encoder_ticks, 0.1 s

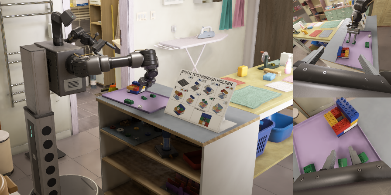R joints 98 31 -115 89 -35 20 -108, 601 -119 64, 7 58 -81, 99 -11 1, 40. L joints 68 54 -36 132 -64 -4 -101, 506 167 291, 49 -75 -44, -85 -32 -42, 110. Torso joints 717. Base. Camera -842 -2090 870, 56 75 -33, 80 -60 0
3160,2404,740,3061,1650,2281,818,40,2823,2664,1643,3551,1319,2006,897,110,717,0,0,2048

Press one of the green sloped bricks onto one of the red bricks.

3151,2460,740,3111,1655,2241,836,40,2822,2665,1643,3551,1319,2006,896,110,717,0,0,2048
